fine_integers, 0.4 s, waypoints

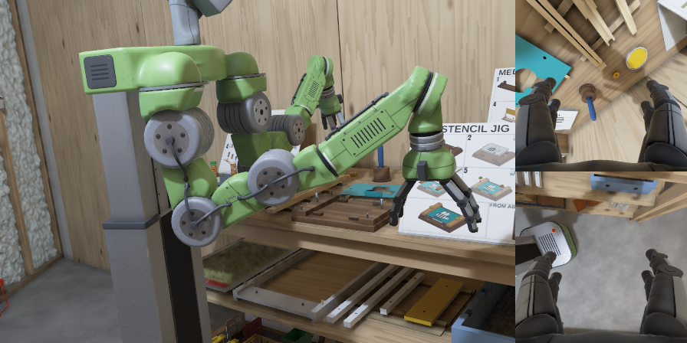R 549 -95 140, 6 17 -98, 96 -27 1, 126, tips 18 -74 147, 18 74 147, -18 74 147, -18 -74 147. L 243 730 200, 11 35 -93, -43 86 28, 126, tips 18 74 147, 18 -74 147, -18 -74 147, -18 74 147. Base. Camera 526 -1089 461, -30 93 -20, 95 29 -10
54878,-9541,14010,-24149,-18285,-2309,12610,1842,-7382,14668,1842,7363,14674,-1842,7363,14674,-1842,-7363,14674,24327,72994,20017,-6163,28533,4867,12610,1842,7400,14657,1842,-7407,14654,-1842,-7406,14654,-1842,7407,14654,0,0,0

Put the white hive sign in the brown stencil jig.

54846,-9598,14063,-24155,-18287,-2328,12610,1842,-7381,14669,1842,7362,14675,-1842,7362,14675,-1842,-7362,14675,24259,72940,20077,-6158,28512,4864,12610,1842,7402,14656,1842,-7410,14652,-1842,-7410,14652,-1842,7410,14652,344,680,-258
